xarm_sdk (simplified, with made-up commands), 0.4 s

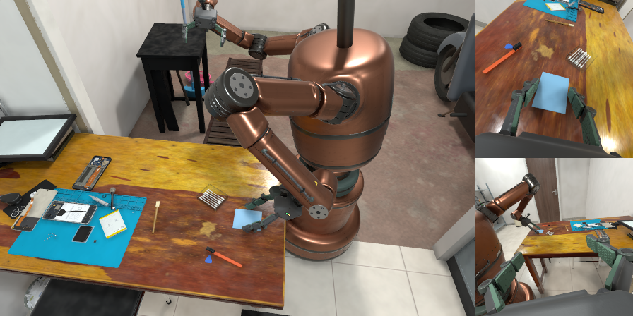R 604 -125 291, -11 96 -27, 98 15 13, 138. L 343 500 22, 72 0 -70, 0 -100 0, 73. Camera 317 1023 842, 9 -68 -72, -99 -13 0
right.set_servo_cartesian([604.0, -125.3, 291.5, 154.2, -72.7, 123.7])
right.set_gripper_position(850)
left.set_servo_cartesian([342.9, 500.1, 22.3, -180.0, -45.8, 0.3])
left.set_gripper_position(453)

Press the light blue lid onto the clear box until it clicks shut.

right.set_servo_cartesian([604.3, -125.0, 291.2, 154.3, -72.6, 123.6])
left.set_servo_cartesian([344.4, 502.8, 27.1, -180.1, -45.8, 0.0])
left.set_gripper_position(381)
